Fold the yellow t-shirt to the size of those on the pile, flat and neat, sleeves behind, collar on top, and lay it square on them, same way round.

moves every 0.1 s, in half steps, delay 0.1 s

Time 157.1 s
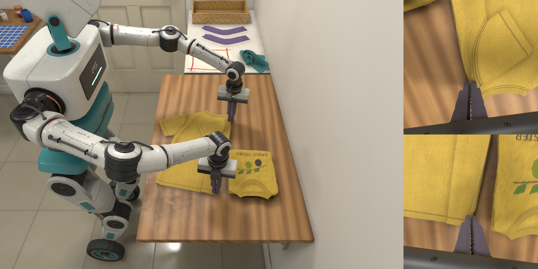C547 R518740396500600500598500479003e457648360 L539740490500600500402500521003e473656523

hold
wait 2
R500500500500500500510 L500500500500500500510
R500500500500502500505 L500500500500500500505
hold
R500500500500500500500
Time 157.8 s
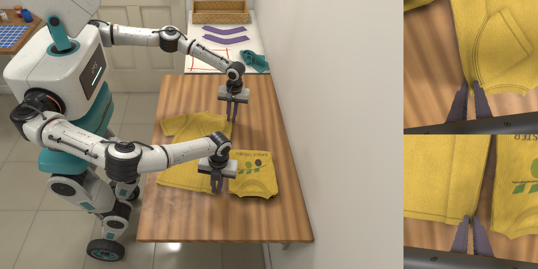C547 R519740396500600500598500479013e457648361 L539740490500600500402500521013e473656523

R500500500
L500500500500500500495
hold
hold
R500500500500500500508 L500500500500500500508
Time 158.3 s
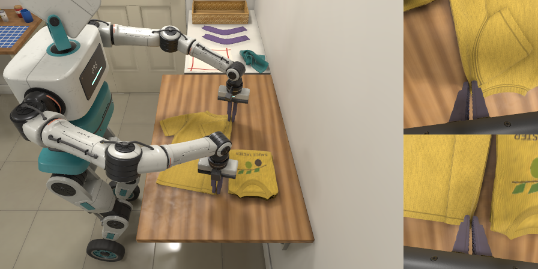C547 R519740396500600500598500479007e457648361 L539740490500600500402500521007e473656523

hold
hold
hold
hold
hold
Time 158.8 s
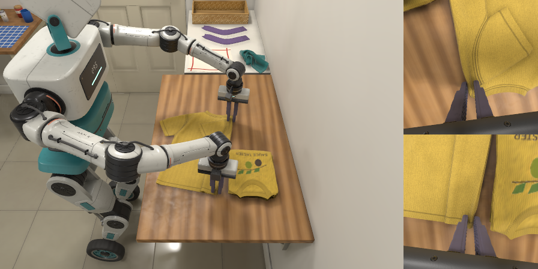C547 R519740396500600500598500479015e457648361 L539740490500600500402500521015e473656523

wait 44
R500500500500500500507 L500500500500500500507
hold
hold
hold
hold
hold
hold
hold
hold
R500496500 L500496498
R502490500500500500503 L502490498500500500503
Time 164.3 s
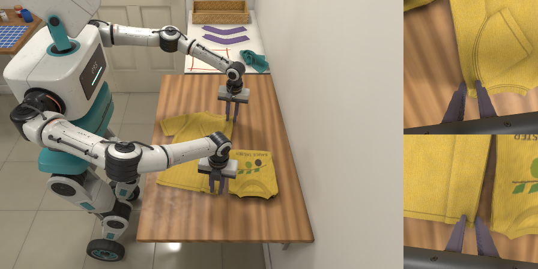C547 R519740396500600500598500479022e457648361 L539740490500600500402500521022e473656523

R502484500 L502484500500500500503
R504476498 L502478500
R504470498 L504472500e502480500
R504466500 L504466500e504474496
R504464500 L506460498e500478498
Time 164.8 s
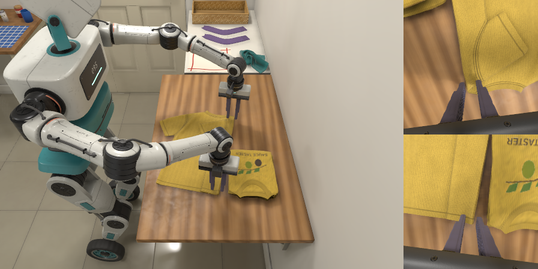C547 R519734396500600500598500479025e457645360 L540734490500600500402500521025e473653523

R504468500 L504470498
L502486500
hold
hold
hold
R480490505 L470492499
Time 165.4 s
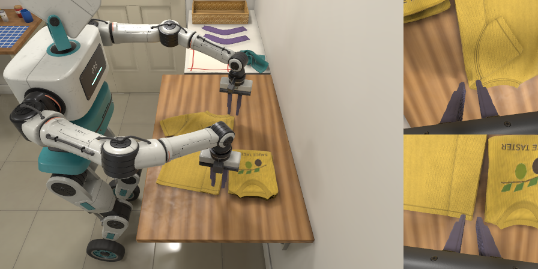C547 R520729396500600500598500479025e456643360 L541729490500600500402500521025e474649522

R458480511500500500503e483470474 L438480498500502500503
R446476514e479472469 L424474500
R446478512e479478471 L422480498
R450484509500502502500 L424484498
R450486511 L426484498
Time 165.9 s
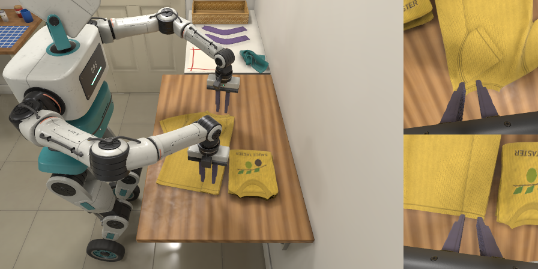C547 R510724398501600500598499479028e452637353 L526724489501600500402501522025e470643539

R450488513 L428488498e483478538
R452490511 L430490498
R454494509 L430494498
R454498511 L432496498500502502500
R456500511 L436500496
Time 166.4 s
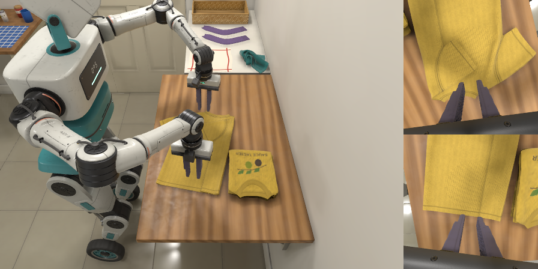C547 R496721401501600500598499478028e447634348 L506721489501600500402501522028e465639551

R458500511 L438502498
R458504509 L438504498
R456506509 L438506498e490494514
R458510509 L440508498
R460512509 L440510498
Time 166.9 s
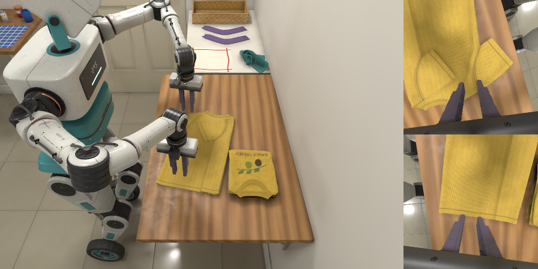C547 R484722404500600500598500478028e444633344 L488722488501600500403501522028e462638556

R460514511e496496496 L442516498
R462516511 L444518498
R462518509 L444518498
R462522509 L446520498
R464524509 L448524497
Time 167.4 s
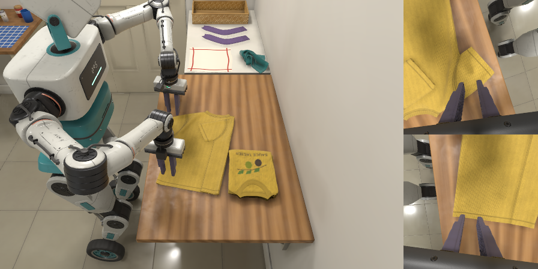C547 R473726407500600500598500478028e443633343 L472726487500600500403500522028e460639559

R468526507 L450526497
R480518505 L468518497
L488506498
hold
hold
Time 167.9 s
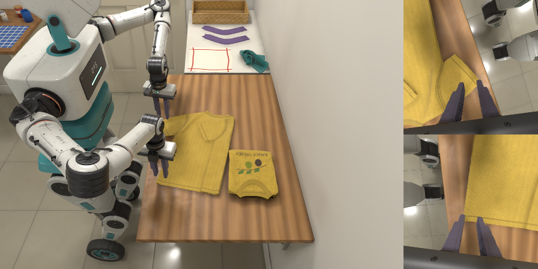C547 R467731408500600500598500478028e443636342 L462731486500600500403500522028e461642559

R500514500 L502514502e502498496
R500528500 L502528502e504506494
R500532500 L500532500
R502528500 L500528500
R500522500 L500524500
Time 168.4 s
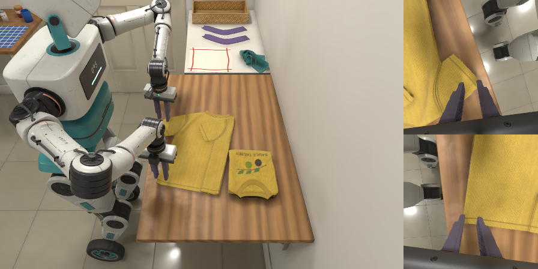C547 R467736408500600500598500478028e444638343 L462735487500600500403500522028e462644558

R500518500 L500518500
R500516500 L500514500
R500512500 L500512500
R502510500 L500510500
R500508500 L500508500
